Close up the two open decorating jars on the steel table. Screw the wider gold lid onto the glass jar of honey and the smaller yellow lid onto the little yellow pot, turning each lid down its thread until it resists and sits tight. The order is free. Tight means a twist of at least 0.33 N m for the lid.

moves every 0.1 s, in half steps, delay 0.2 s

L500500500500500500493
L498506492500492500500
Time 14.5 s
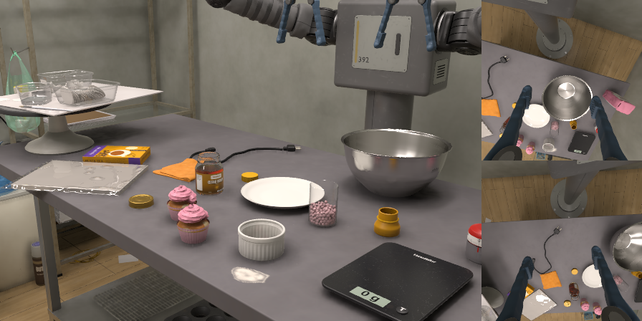C518 R544532642500600500577500436124e484495693 L605532592500600500577500436124e666494542

L493514480500478500475
L486530454500452500500
L476548427500420500460
L468564402500394500472
L464574385500376500484
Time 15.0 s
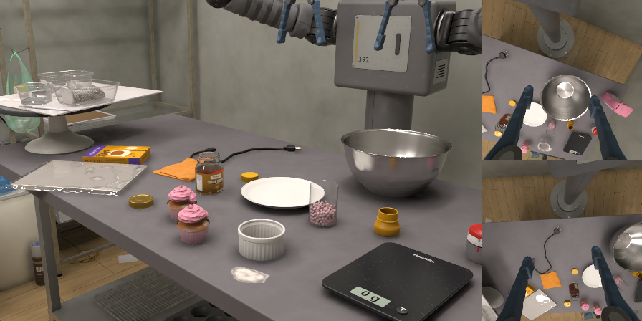C518 R544532642500600500577500436124e484495693 L604534589500600500585500447095e668497541

L462578377500368500500
L461576374498364499496e514566488
L460574371498362499500
L460568371498360499500
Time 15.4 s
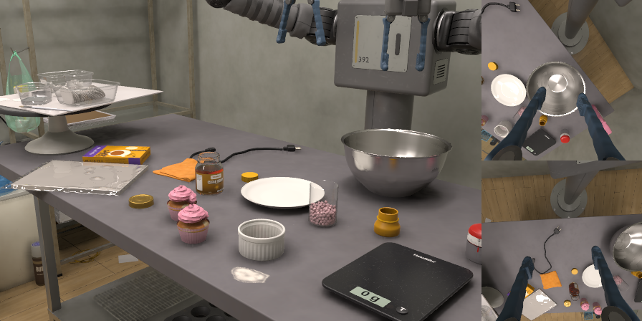C518 R545532642500600500577500436124e484495693 L598545572500600501600500507064e671506539

L460564371497360501500
L460558371497360501500
L460556371496362500500
L458554372496362500500e468550495
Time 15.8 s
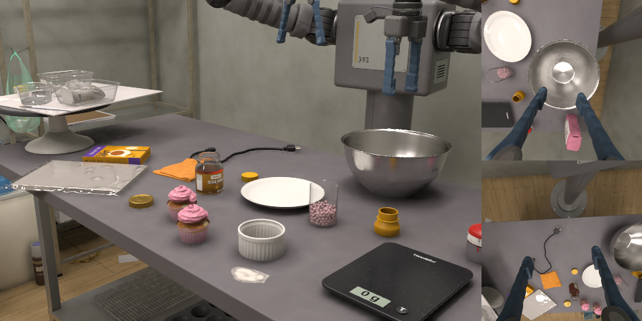C518 R545532642500600500577500436124e484495693 L592556550500600501563499577064e671514538

L458556372496362500500
L458558372497360501500
L459568373497362501500e454544498
L460578376497364501500
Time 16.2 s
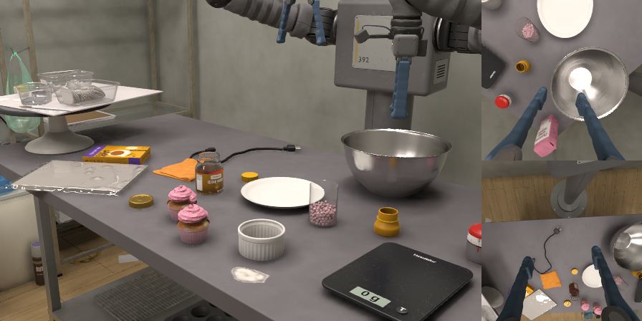C518 R545532642500600500577500436124e484495693 L586564531500600501496499600064e666521537

L461590381498370499500
L463600390497378501500e445548507
L467604399497388501500
L469606407497398501500e443544510
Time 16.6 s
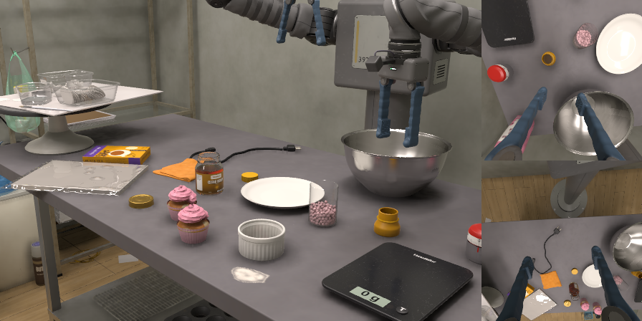C518 R544532642500600500577500436124e484495693 L580577513501600501433500575064e657528537

L473592421497414501500e444536511
L479572438497432501500
L484546460497456501500
L490524478
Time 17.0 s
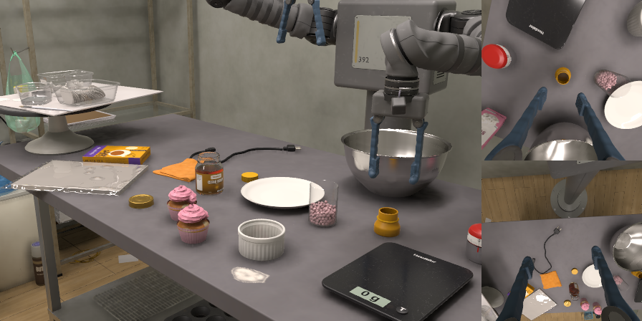C518 R544532642500600500577500436124e484495692 L576590501501600501408500539064e649534539

L494510490497490501500
L498504496
hold
hold
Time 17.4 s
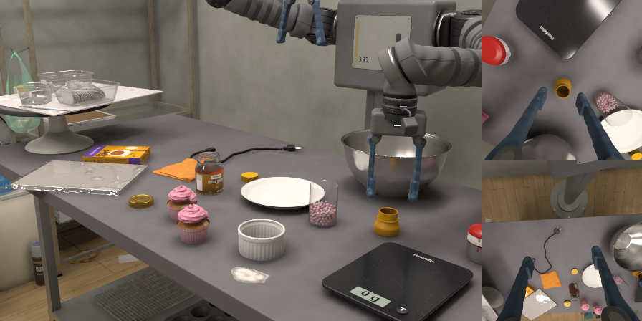C518 R544532642500600500577500436124e484495692 L575595497500600501403500525064e646535539

L500502500
L499510502499500502500
L497522505
L497538510
L496548511
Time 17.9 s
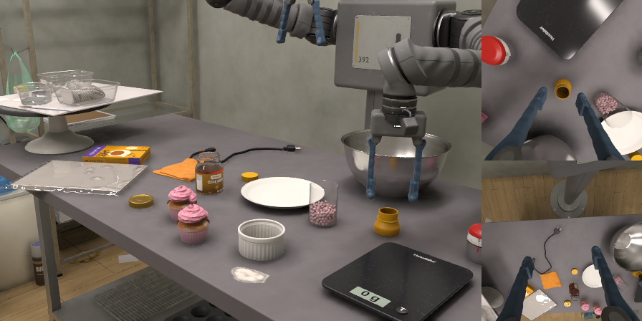C518 R544532642500600500577500436124e484495693 L575595497500600500403500524064e647536539

L497550510
L499546506
L500536504
L501528503
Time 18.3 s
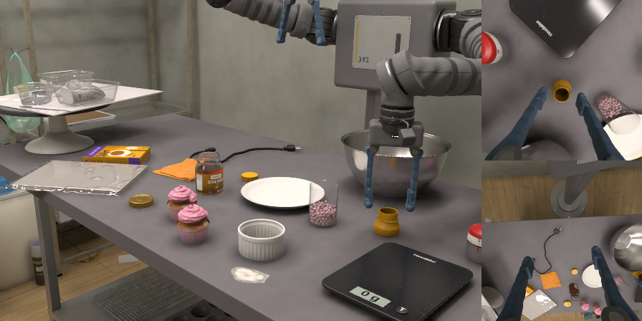C518 R544532642500600500577500436124e484495693 L574603499500600500403500524064e647540540

hold
L500508500
hold
L500502500500500500464
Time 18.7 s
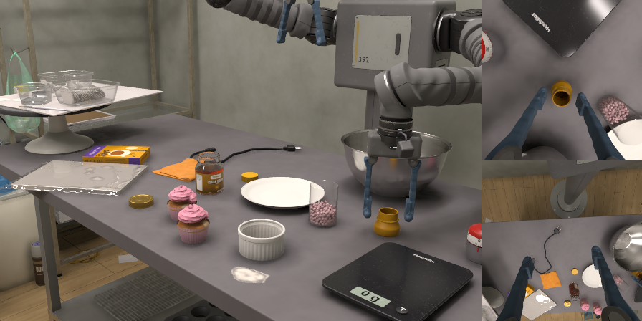C518 R544532642500600500577500436124e484495693 L574606499500600500403500524064e647542540

L500500500
hold
hold
hold
hold
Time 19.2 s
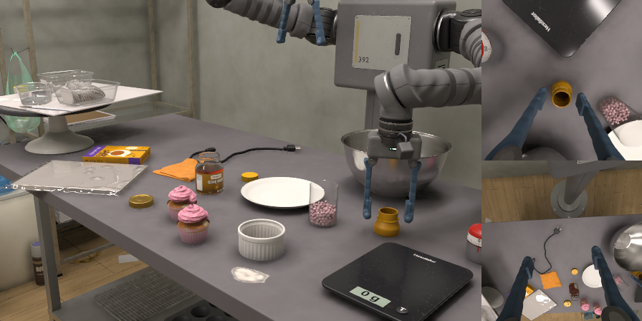C518 R544532642500600500577500436124e484495693 L574606499500600500403500524051e647542540

hold
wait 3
R498514492493512496492 L499480502
R494530483487524490477 L496458507
R488552469478542482500 L487426522
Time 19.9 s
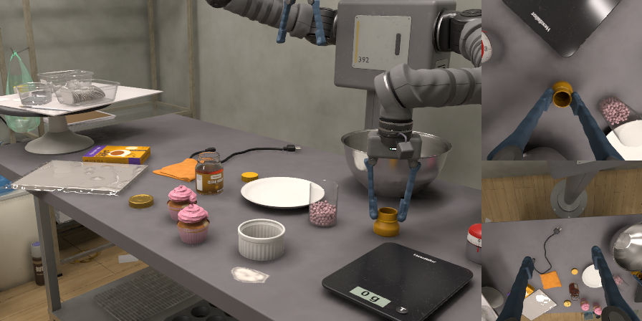C518 R545533642500600499576499435124e484496693 L574606499500600500403500524036e647542540

R485570459471556474472 L473408545
R483582450468568467500 L455414580
R483588446467574462492 L435432613
R482588445468574455500 L421454637
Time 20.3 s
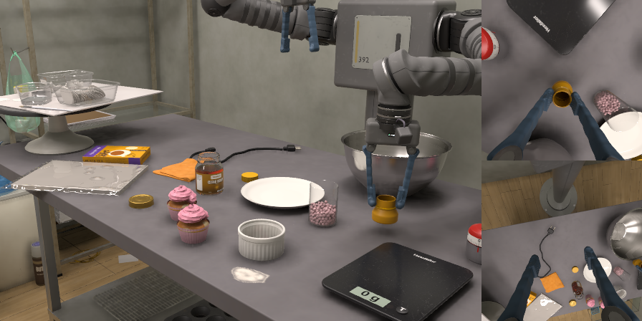C518 R543542637510598486557483420089e480509699 L571594504499600499403500524036e647536539

R481588442470574449500 L415470650
R480588444471574443500 L416480657
R480588444473572440497 L420486662
R480586444475570436500 L433498667
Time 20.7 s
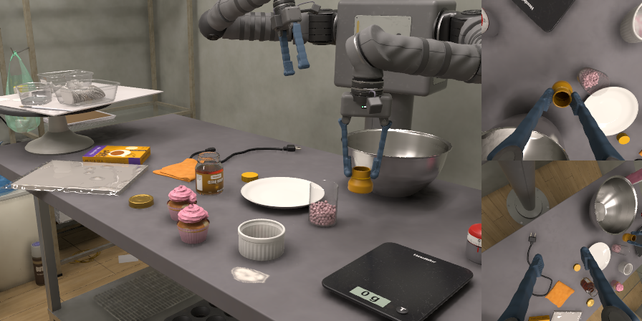C518 R540555628524590464516460410081e479529713 L559588525500600499403500524036e641535541

R478586443477566433500 L444508672e444508520
R478586443482564429500 L456518674e446508521
R478586443484560425500 L465522675e443514524
R479588446486554422500 L468526674
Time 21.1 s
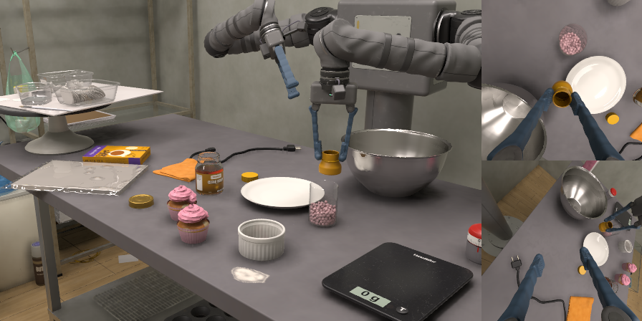C518 R537568619536575444469453417078e484542730 L549589550500600499403500524036e632536543

R479588446487550420500 L472532667
R479588450490544424500 L474548645e440528534
R478586452492538428500 L480564616
R481580458494530436500 L484570577
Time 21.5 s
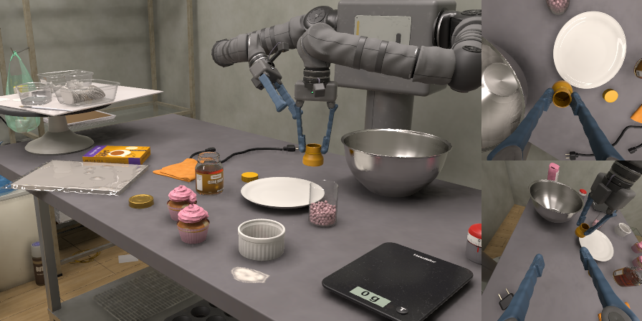C518 R535580612545557431436467431078e489552739 L545593573500600499403500524036e622540548

R482570464494524443500 L491570546
R486556473496518456500 L494556522500500500500
R489544479497514466500 L498542511500500500528
R491528488499510478500 Le499506502
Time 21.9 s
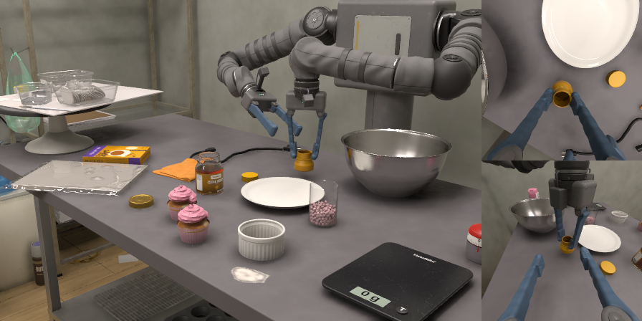C518 R532591606550538422419490443078e495564739 L542603585500600500403500524036e618546552

L500512500
hold
hold
hold
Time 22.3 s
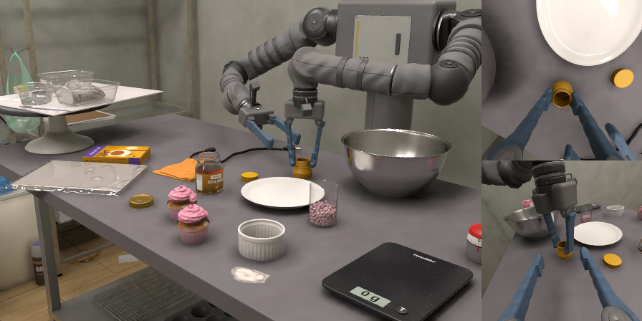C518 R531596604550531420415500447078e497568739 L542607586500600499403500524043e618546552

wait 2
R500498500498498499500 L498486499
R500496500 L490472497500496500504
R500496500 L465458493500470500500
L430452488500440500506
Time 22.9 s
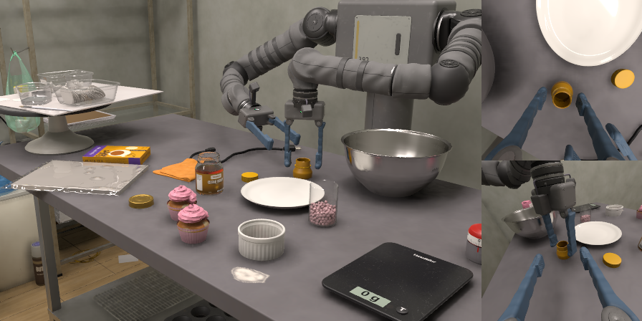C518 R531596604551531420415500447078e497568739 L542606586500600499403500524064e618546552

R500498500 L393460485500404500500e417464549
L367470481500378500500e398464569
L355486478499364502500e390462586
R502500497 L356498479499364502500e391468600
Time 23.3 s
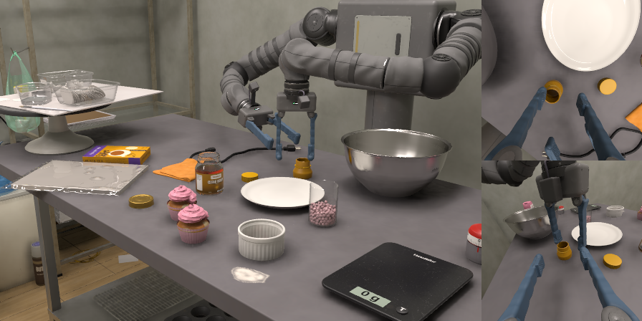C518 R531595604551530420416500446078e497568739 L532600584500600500400500493070e608541558

R512502479 L382510483498386503500e408474592
R524504461 L412516487498414503500
R530516450 L448514490498448503500
R530524450
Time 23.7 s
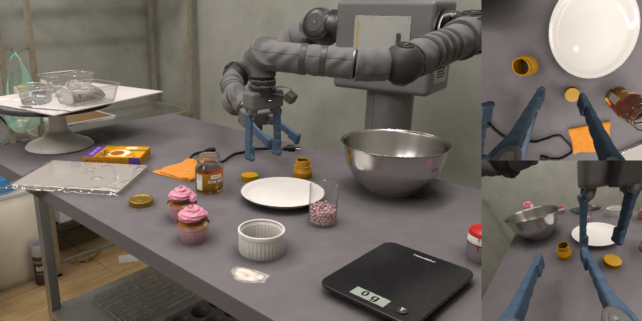C518 R532596601551530420416500446078e497570737 L510600581501600500429501429070e592536572

R521524466
R512516479
L497500501
hold
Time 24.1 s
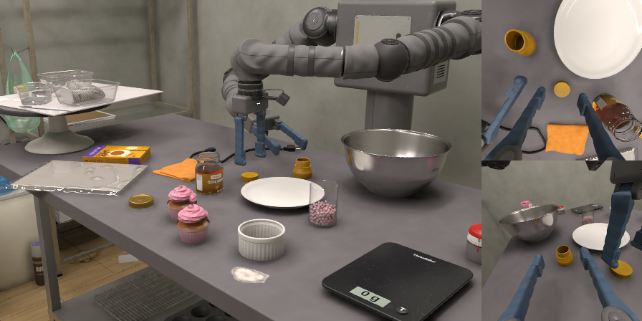C518 R536598596551530420416500446078e498574731 L507601580500600500438500422070e590536575

hold
hold
R503512490 L502512501
R508528479502500501500 L501526503501500498500
R518546462 L501544503
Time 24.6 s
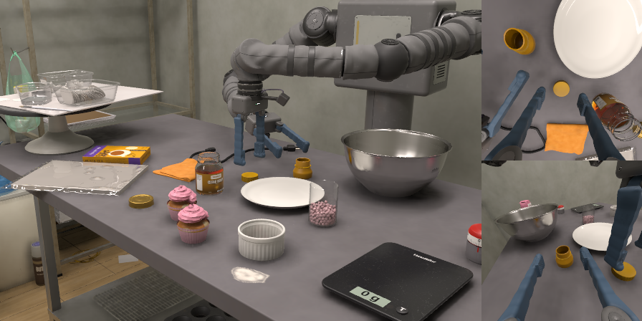C518 R536599595551530420416500446078e498574730 L506601580500600500438499422070e590536575

R528558449 L499552502
R532556447 L499554502
R531544448 L500548500
R524528461 L500538500
